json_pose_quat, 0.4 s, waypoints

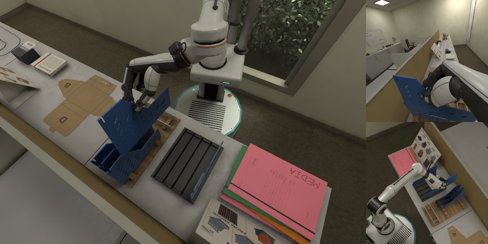R 662 -167 428, 66 -26 -71, -34 -94 3, 0, tips 21 56 176, 34 76 178, 9 76 178, -15 61 79, -31 60 72. Base. Camera 929 84 874, -47 -17 -86, -25 97 -5
{"arm": {"position": [0.662, -0.167, 0.428], "rotation": [0.081, 0.911, -0.155, 0.374], "gripper": 0.000, "thumb": [0.021, 0.056, 0.176], "index": [0.034, 0.076, 0.178], "middle": [0.009, 0.076, 0.178], "ring": [-0.015, 0.061, 0.079], "little": [-0.031, 0.060, 0.072]}, "base": [0.000, 0.000, 0.000]}

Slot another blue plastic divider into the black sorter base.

{"arm": {"position": [0.679, -0.050, 0.334], "thumb": [0.023, 0.070, 0.171], "index": [0.032, 0.070, 0.176], "middle": [0.009, 0.069, 0.175], "ring": [-0.015, 0.062, 0.079]}}
